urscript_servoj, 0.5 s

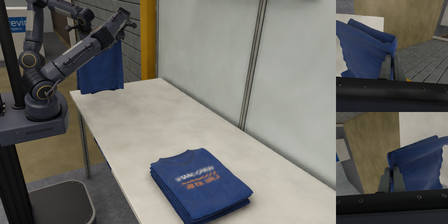R joints -16 63 55 47 -31 67 -131, 541 219 413, 0 71 -71, 0 -71 -71, 5. L joints -16 15 25 106 -51 110 48, 342 218 413, 0 71 -70, 0 70 71, 5. Torso joints 582. Base. Camera 31 -1378 733, 44 78 -44, 88 -48 3
servoj([-0.2709, 1.0984, 0.9672, 0.8235, -0.5450, 1.1704, -2.2854]) # right
rq_move(242) # right
servoj([-0.2872, 0.2612, 0.4401, 1.8440, -0.8971, 1.9277, 0.8366]) # left
rq_move(243) # left
set_torso([0.582])
set_base([0.000, 0.000, 0.0000])

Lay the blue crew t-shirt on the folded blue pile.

servoj([-0.2674, 1.0974, 0.9691, 0.8258, -0.5442, 1.1696, -2.2893]) # right
rq_move(255) # right
servoj([-0.2898, 0.2648, 0.4404, 1.8414, -0.8972, 1.9310, 0.8414]) # left
rq_move(255) # left
set_base([0.002, -0.032, 0.0000])
